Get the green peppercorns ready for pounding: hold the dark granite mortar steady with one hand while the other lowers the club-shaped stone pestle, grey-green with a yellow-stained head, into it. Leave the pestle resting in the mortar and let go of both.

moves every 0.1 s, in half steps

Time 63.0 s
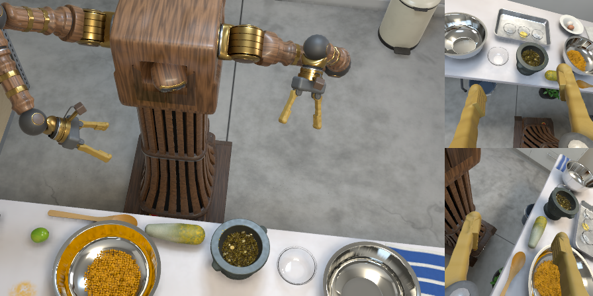C559 R432845456581559508517489402100e358775516 L567827461483562424409461489100e607851542

R501498504 L501500504500500500478
R499498504 L499498502500502500500
L495500497501504498500
L482512483500508494500
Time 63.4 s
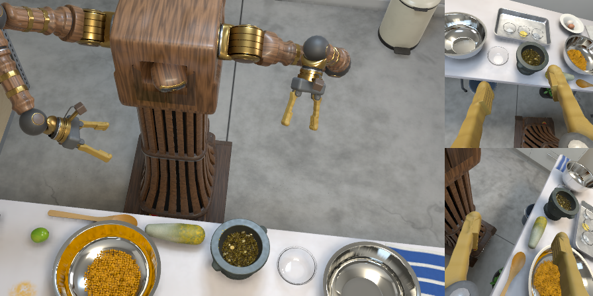C559 R432845457581559508517489402100e358775516 L566827460482562424408461490078e607851542

L467524462499516487500
L447540442501524482500
L433552426502532476500
L424562420501538471500
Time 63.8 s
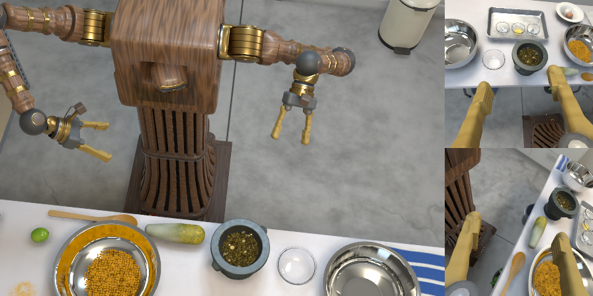C559 R432845457581559508517489402100e358775516 L558833450479565427404471501078e609845539

L420566419502540469500
L421568423502540469500
L420568427502540469500
L421570431500540469500
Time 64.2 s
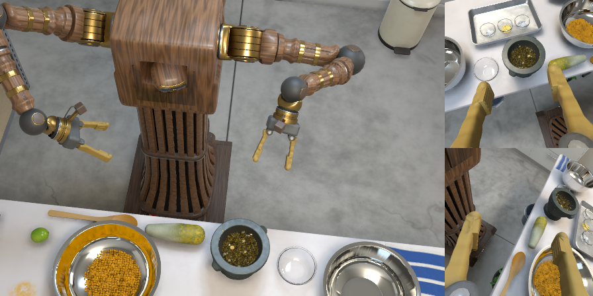C559 R432845457581559508517489402100e358775516 L545844437475570433403487522078e612830529

L420570435500542469500
L422570442500542469500
L421568446502542469500
L422568452502542469500
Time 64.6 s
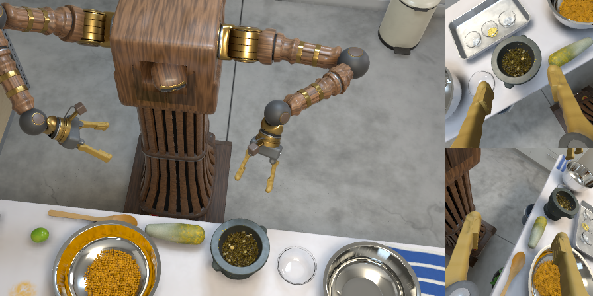C559 R432845457581559508517489402100e358775516 L533855427474575440410503543078e609814514

L423568457502540469500
L423568463502540469500
L424568467502540469500
L424568474502542469500
